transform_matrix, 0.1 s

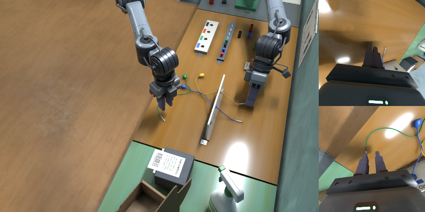R 455 -173 58, 1 0 -100, -45 89 0, 22. L 487 138 29, 41 -27 -87, 75 -45 49, 4. Camera 1090 -288 888, -60 9 -79, 18 98 -3
right matrix: -0.893 -0.449 0.007 0.455 -0.449 0.893 0.002 -0.173 -0.007 -0.002 -1.000 0.058; gripper: 0.022
left matrix: 0.525 0.747 0.409 0.487 0.851 -0.449 -0.272 0.138 -0.020 0.491 -0.871 0.029; gripper: 0.004

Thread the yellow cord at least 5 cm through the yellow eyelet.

right matrix: -0.929 -0.370 0.009 0.460 -0.370 0.929 -0.002 -0.191 -0.007 -0.006 -1.000 0.051
left matrix: 0.516 0.754 0.407 0.487 0.857 -0.456 -0.241 0.138 0.004 0.473 -0.881 0.024; gripper: 0.000
